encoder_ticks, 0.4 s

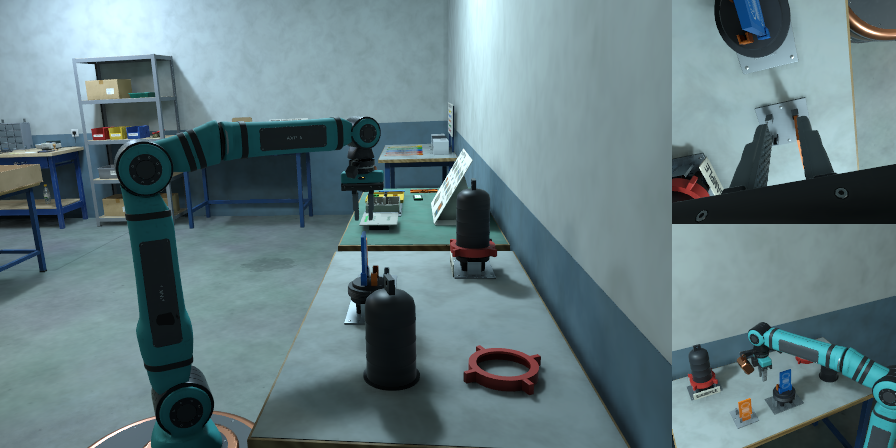R joints -20 -7 97 0 89 -59, 556 177 229, 0 -1 -100, -98 19 0, 26. Camera 412 -1290 569, 4 97 -24, 100 -6 -4
1822,1971,3157,2043,3063,1375,26

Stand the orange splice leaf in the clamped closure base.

1731,2019,3165,2047,3005,1466,26
